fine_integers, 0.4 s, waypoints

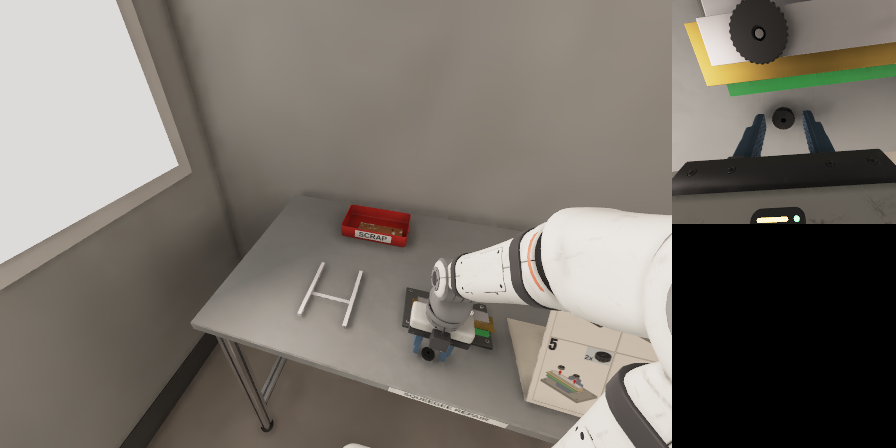R 344 43 25, -1 0 -100, -10 -100 0, 44. Camera 9 170 590, 78 18 -60, 23 -97 0
34362,4257,2480,-31371,1509,137,4406

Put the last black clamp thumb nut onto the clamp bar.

34261,4236,1663,-31369,1401,85,4406
